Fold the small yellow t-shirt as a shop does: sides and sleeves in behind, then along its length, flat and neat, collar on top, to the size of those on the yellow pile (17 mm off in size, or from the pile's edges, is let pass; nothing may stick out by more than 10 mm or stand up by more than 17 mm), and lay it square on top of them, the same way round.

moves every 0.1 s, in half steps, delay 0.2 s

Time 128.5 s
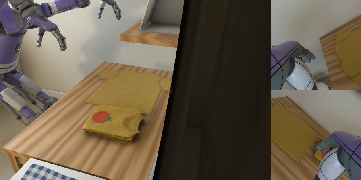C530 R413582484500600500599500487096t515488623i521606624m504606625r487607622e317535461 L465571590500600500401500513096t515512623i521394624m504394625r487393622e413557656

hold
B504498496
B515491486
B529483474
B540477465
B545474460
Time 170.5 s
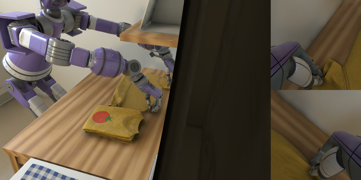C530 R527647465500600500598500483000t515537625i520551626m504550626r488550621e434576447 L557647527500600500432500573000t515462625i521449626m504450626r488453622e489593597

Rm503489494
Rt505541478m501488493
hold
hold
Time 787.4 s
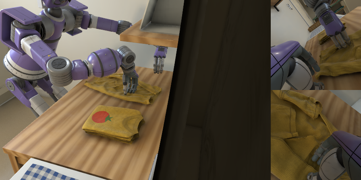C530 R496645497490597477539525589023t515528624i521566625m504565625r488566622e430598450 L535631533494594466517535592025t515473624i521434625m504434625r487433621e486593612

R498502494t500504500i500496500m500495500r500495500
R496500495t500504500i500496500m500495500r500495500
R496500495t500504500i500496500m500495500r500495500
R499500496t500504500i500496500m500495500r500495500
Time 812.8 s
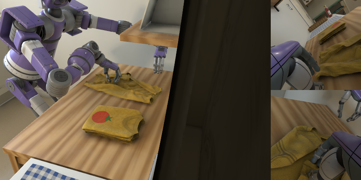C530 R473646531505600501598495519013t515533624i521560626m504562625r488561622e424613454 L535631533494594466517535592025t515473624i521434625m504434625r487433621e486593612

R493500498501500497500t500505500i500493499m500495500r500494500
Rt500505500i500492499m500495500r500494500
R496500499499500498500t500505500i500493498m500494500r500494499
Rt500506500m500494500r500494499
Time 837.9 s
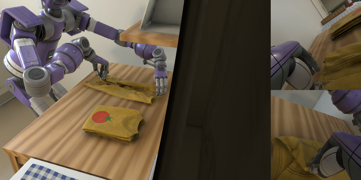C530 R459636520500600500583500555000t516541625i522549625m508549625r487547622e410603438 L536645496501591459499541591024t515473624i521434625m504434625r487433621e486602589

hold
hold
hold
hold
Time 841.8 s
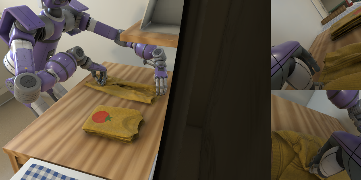C530 R458644519510599506587488547000t516541625i522549625m508549625r487547622e400610437 L536645496501591459499541591024t515473623i521434625m504434625r487433621e486602589

hold
hold
Lt500501501
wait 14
Lt500501500
hold
hold
hold
hold
hold
hold
Lt500502500
hold
Lt500499500i500501500m500502500r500502500
R499500498499494503500t502529485i497484492m497493495r500503500 Lt500498500i500501500m501500500r500505500
R499500498496488508500t500509495i499500498m497503498r500507499 Lt501487497i500506499m501503499
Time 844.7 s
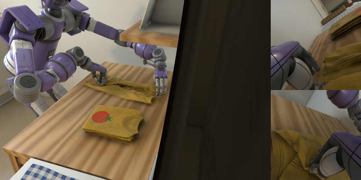C530 R458644519510599505587488547000t516541625i522549625m508549625r487547622e400610437 L536645496501591459499541591024t515473624i521434625m504434625r487433621e486602589

R497498497495490510500t499492499i500509500m497512500r500512500 Lt500498500i500503500m500503500r500502500
R497498497494496508500t499489500i499515501m499514501r500514500 Lt501492498i500504499m500503499r500502500
R495498497494500508500t500488501i499513500m499513501r500509500 Lt499505502i500499501m500500501r500499500
R496498499494500508500t500493501i499507500m500505501r500505500 Lt500498500i500501500m500501500r500503500
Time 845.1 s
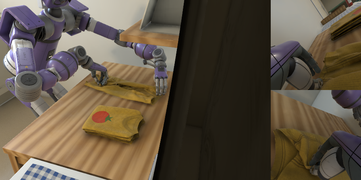C530 R457644518504600502585495553007t515536623i522557625m504559625r487558622e403608436 L536645496500591459499541591014t515466623i521438625m504437625r487437621e486602589

R498498501495500510500t500498500i500501499 Lt501490497i500506498m500503499r500503500
R500498500495500510500t500501500m500498500 Lt500502500i500500501m500501500r500499500
R502494499i500499500 L500496500i500498501m500499501
R502492499499498503500 L500492500
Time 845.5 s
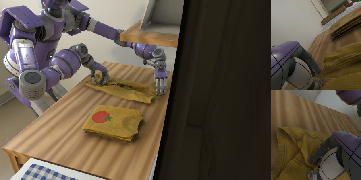C530 R457643518497600498585503553019t515530624i521564625m504564626r487563622e407606438 L536645496500591459499541591005t516460622i521441624m504439624r487440621e486602589

R502490499 L500486500502502499500
R504486499500494500500 L500482500504502501500t500502501
R504482499498492501500 L500476500506502500500
R504480499498492501500 L500474500506500500500e509474503
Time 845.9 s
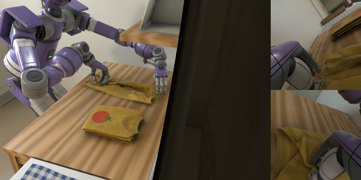C530 R457641518496600498583504555018t515531624i521563625m504563625r487563622e408605437 L536642496500592461499539592017t515469624i521437625m504437626r487437621e487600589

R504478501501492502500 L501474497506502500500e508472498
R506480498501494502500 L500476500506502500500
R506482494498494501500 L499478503506502500500
R508482491499494503500 L497478509508502499500
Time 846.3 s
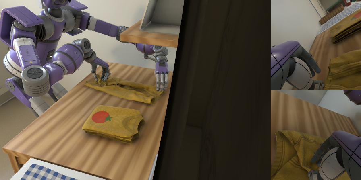C530 R458637518496600497580505559018t515531624i521563625m504563625r487563622e410602437 L536637496500594465501535594017t515470625i521437625m504437626r487437621e489595589

R512480484499494503500e501474491 L493478517510504499500
R515480476499492503500 L489478525511506501500
R516480470499492503500 L487478531513506500500
R518478465498492501500 L483478539515506500500
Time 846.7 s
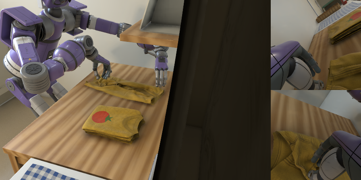C530 R460632514494600495577507564018t515531624i521563625m504563625r487563622e411597435 L534632500499596472503528596017t515470625i521437625m504437626r487437621e490591591

R521478460498492501500 L481478544515506500500
R523478455499492503500 L478476549515506500500
R523478453499492503500 L477476552516508499500
R524478450497492503500 L476478556516508499500e498470540
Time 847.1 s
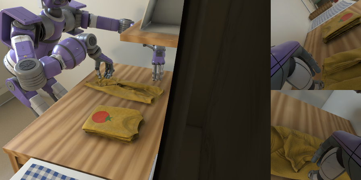C530 R465628505493600494573509568018t515531624i521563625m504563625r487563622e408593433 L530627510499598482508518598017t515470625i521437625m504437626r487437621e490586600

R523480448497494503500 L475478559516508499500e495470544
R525478448498494501500 L475480560516508499500e494472542
R525480448498494501500 L475480559516508499500
R523480448496492501500 L474480557516508499500
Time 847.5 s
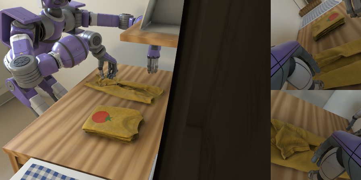C530 R470623494492599492569511572018t515531624i521563625m504563625r487563622e406589431 L524623523500600495514505599017t515470625i521437625m504437626r487437621e489579609

R522480451496494501500 L475482554514508498500
R521484453499494503500 L477484554514508498500
R518486458499494503500 L480486548512506498500
R517486463498496501500 L482488542510504499500
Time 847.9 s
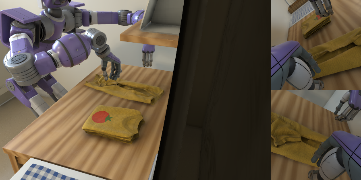C530 R475619483491599490565513575018t515531624i521563625m504563625r487563622e406587430 L519619536502600506519494598017t515470625i521437625m504437626r487437621e487576618

R515488468498496501500 L484490535510504499500
R512492473 L486490530508504499500
R509496482498498501500 L492494521506504500500
R505496490 L495496512
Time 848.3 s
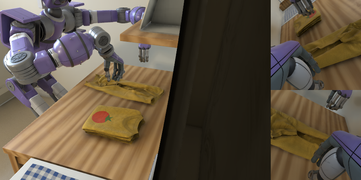C530 R479616476491599489562514577018t515531624i521563625m504563625r487563622e406585430 L515616544503599513522487597017t515470625i521437625m504437626r487437621e485574623

R502498493 L498498507
L499500503
R500500500
hold
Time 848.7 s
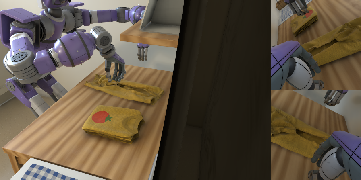C530 R479616474491599488562515577018t515531624i521563625m504563625r487563622e407585431 L515616546503599514523486596017t515470625i521437625m504437626r487437621e484573624

hold
R499502503 L497502499
R496502506502498499500 L492502501500502500500
R490504509 L485504500500504500500
R485508513501498497500 L479506500498504501500e494496513
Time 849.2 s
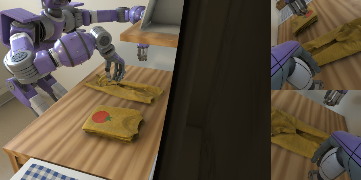C530 R479616475491599489561514578018t515531624i521563625m504563625r487563622e407585430 L514616546503599514524486596017t515470625i521437625m504437626r487437621e484574624

R481510519503496497500 L471510501498506501500
R476512524505494496500 L465512501498508501500
R473514528505494496500 L460514500496508501500
R470514531505494496500e479502492 L456514501496508501500
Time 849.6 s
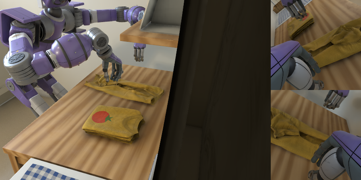C530 R475618479494599491559511580018t515531624i521563625m504563625r487563622e403587430 L508618546504599513528487595017t515470625i521437625m504437626r487437621e483574627

R467516534507492496500e477504493 L451516503494510502500
R465516534507492496500 L448516502495510504500
R465516536508492498500 L448516502497510503500
R465518536508492498500 L448518502496512501500
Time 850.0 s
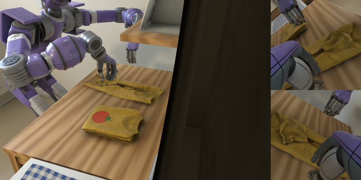C530 R468621486497600495555506583018t515531624i521563625m504563625r487563622e398588428 L497621546504600509535491593017t515470625i521437625m504437626r487437621e480576631

R464520537507492496500 L446520501494512502500
R464518537507492496500 L446518501495512504500
R464518537508492498500 L446518501497512503500e492502513
R465518534508492498500 L450516501497510503500
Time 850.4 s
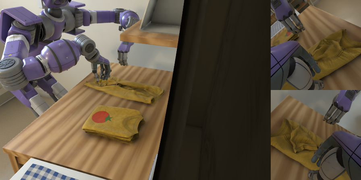C530 R460625495500600500550500586018t515531624i521563625m504563625r487563622e394591427 L485625546503600505543494590017t515470625i521437625m504437626r487437621e478578635

R467518534507492496500 L450516501497510503500
R469516533505494496500 L453516503497510503500
R471514528506494498500 L459514503496508501500
R474512525506494498500 L465514501496508501500
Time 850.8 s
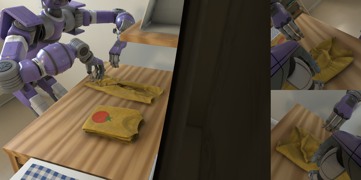C530 R453629502503600505545495589018t515531624i521563625m504563625r487563622e390594427 L475629546502600503550497587017t515470625i521437625m504437626r487437621e476579637

R480510521506496498500 L470512499497506503500
R485508518504496499500 L473508500499506503500
R489506512 L482506502
R492504509502498499500 L490504501498502501500
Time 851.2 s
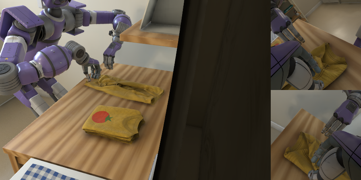C530 R448631507504600508542491590018t515531624i521563625m504563625r487563622e388596427 L467631546501600501554499584017t515470625i521437625m504437626r487437621e475581638

L496502499
hold
hold
hold
R503502503 L496502499497502503500
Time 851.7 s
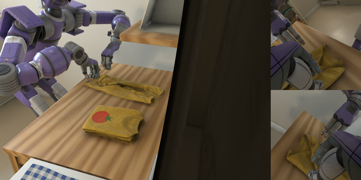C530 R447632508504599509541490591018t515531624i521563625m504563625r487563622e387596427 L466632546500600500555500583017t515470625i521437625m504437626r487437621e475581638

R509506508501500502500 L493504498494506506500
R516510512502500506500 L491506499488508508500
R524512515502502508500 L486510496485510511500
R527514519504502507500 L482514495480514517500
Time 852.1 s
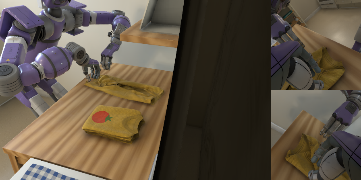C530 R449633510502599510541490590018t515531624i521563625m504563625r487563622e390598428 L464633546496600495558506581017t515469625i521437625m504437626r487437621e474582639

R530516520504502505500 L482516495478516517500
R528520521504500505500e537512516 L481516493477516520500
R525520519502500506500 L479518494478516522500e497522499
R519518513502502506500 L484518495479512519500
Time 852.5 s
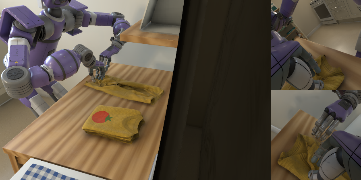C530 R455637514497599513543490590018t515531624i521563625m504563625r487563622e398601432 L460636544482596480565527572017t515469625i521437625m504437626r487437621e473587640

R513516506 L486518496480510517500
R506516504 L489518497486510515500
R501516502498500501500 L493516498491506511500
R500518500 L497514499494502506500
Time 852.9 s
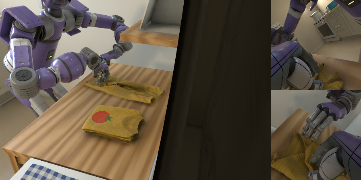C530 R458640516495599513544490589018t515531624i521563625m504563625r487563622e402603434 L456639543467589469565545561017t515469625i521437625m504437626r487437621e472593639

R500518500496500501500 L500514500495502504500
R500518500497500503500 L501514502497502503500
R500516500497500503500 L501514502497500503500
R500512500496500501500 L502512499
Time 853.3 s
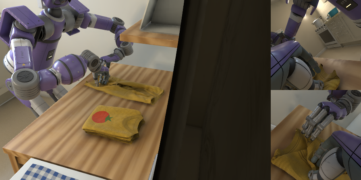C530 R458644516493599511544493590018t515531624i521563625m504563625r487563622e402605435 L456642542463587466565550558017t515469625i521437625m504437626r487437621e472595638

R500506500 L502510499499500503500
R500504500 L500506500
R500502500 L500504500
hold
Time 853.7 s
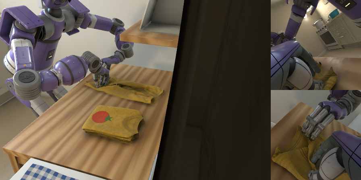C530 R458646516493599510544495590017t515531624i521563625m504563625r487563622e403605435 L456645542461585465563552557017t515469625i521437625m504437626r487437621e472597638

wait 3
Rm500501500
L499500503
hold
L499502504
L497502505
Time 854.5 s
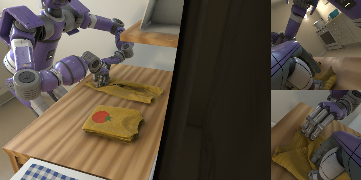C530 R458646516493599510544495590018t515531624i521563625m504563625r487563622e403605435 L456645543462585465564552557017t515469624i521437625m504437626r487437621e471597638

L496500508
L496500508t500501500
Rm500500501 L498500507
L498500507
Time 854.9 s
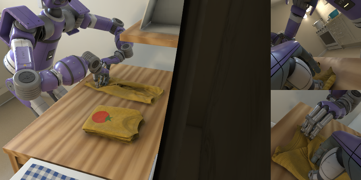C530 R458646516493599510544495590018t515531624i521563625m504563625r487563622e403605435 L455645544462585465564552557016t515469624i521437625m504437626r487437621e471596639

L496500508
L496500508
L498500507
L498500507
